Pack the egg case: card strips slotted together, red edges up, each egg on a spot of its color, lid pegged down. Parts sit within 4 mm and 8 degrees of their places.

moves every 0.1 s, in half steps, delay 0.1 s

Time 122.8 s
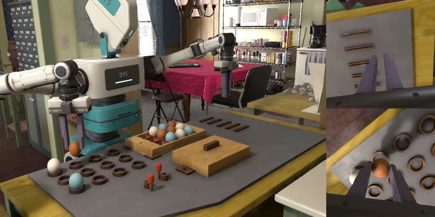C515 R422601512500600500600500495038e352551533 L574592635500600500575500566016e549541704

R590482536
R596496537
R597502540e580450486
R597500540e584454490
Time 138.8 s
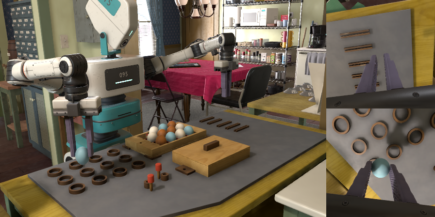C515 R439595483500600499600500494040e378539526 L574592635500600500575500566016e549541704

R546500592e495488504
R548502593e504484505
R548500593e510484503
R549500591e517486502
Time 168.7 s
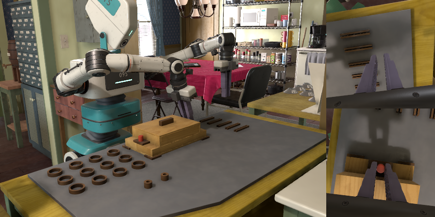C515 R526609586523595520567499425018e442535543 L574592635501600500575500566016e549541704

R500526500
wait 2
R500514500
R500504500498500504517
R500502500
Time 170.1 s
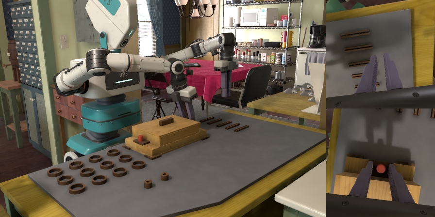C515 R526609586522596520567500426034e442535544 L574592635500600500575500566016e549540704

R500470500
R500442500
R498422499500500500535
R483414502
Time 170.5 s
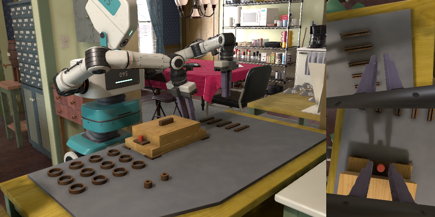C515 R526602586522595520567500425034e441532544 L574592635500600500575500566016e549540704

R464418504
R447428506
R440440507
R452458506
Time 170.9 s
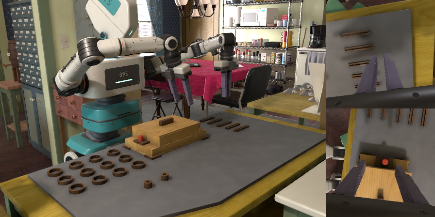C515 R518584586522595520567500425069e434524544 L574592635500600500575500566016e549540704

R469476504
R486490501e487488502
hold
hold
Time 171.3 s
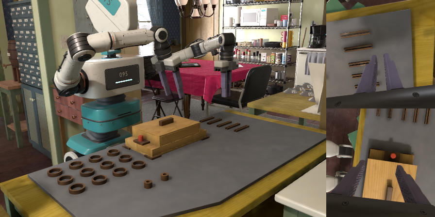C515 R511578587522595520567500425069e428520542 L574592635500600500575500566016e549541704

hold
hold
hold
hold
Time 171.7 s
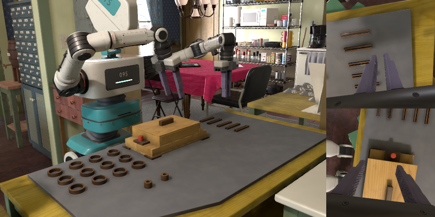C515 R511578587522596520567500426069e428520543 L574592635500600500575500566016e549541704

hold
hold
hold
hold
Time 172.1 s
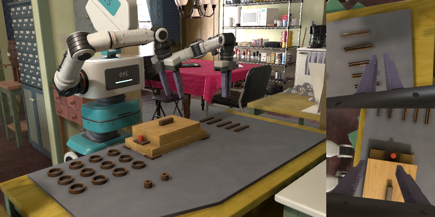C515 R511578587522596520567500426069e428520543 L574592635500600500575500566016e549541704

hold
hold
hold
hold
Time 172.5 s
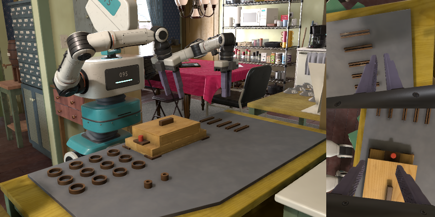C515 R511578587522596520567500426069e428520543 L574592635500600500575500566016e549541704

done
